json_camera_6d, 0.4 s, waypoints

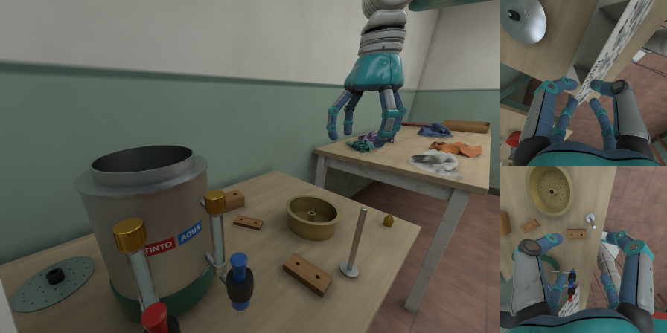R 206 -60 346, 0 94 35, 1 35 -94, 84, tips 0 -48 123, 50 0 123, 0 49 123, -49 0 123. L -444 70 -10, 1 94 35, 91 -16 39, 30, tips 0 22 123, 22 0 123, 0 -22 123, -22 0 123. Base. Camera 394, 0 -94 -35
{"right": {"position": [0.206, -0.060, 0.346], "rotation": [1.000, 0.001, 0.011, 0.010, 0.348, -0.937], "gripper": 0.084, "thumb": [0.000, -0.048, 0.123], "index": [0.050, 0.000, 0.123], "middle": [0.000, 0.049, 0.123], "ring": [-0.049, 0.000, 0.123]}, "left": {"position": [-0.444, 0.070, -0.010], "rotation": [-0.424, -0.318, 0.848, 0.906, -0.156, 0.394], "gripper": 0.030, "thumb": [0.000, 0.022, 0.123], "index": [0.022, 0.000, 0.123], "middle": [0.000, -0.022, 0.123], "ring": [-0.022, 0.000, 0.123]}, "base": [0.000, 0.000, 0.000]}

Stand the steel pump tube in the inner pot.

{"right": {"position": [0.232, 0.012, 0.359], "rotation": [0.999, -0.011, 0.042, 0.043, 0.345, -0.938], "gripper": 0.060, "thumb": [0.000, -0.040, 0.123], "index": [0.031, 0.000, 0.123], "middle": [0.000, 0.031, 0.123], "ring": [-0.030, 0.000, 0.123]}, "left": {"position": [-0.445, 0.070, -0.009], "rotation": [-0.429, -0.314, 0.847, 0.903, -0.160, 0.398], "gripper": 0.030, "thumb": [0.000, 0.022, 0.123], "index": [0.022, 0.000, 0.123], "middle": [0.000, -0.022, 0.123], "ring": [-0.022, 0.000, 0.123]}, "base": [0.003, 0.000, 0.008]}
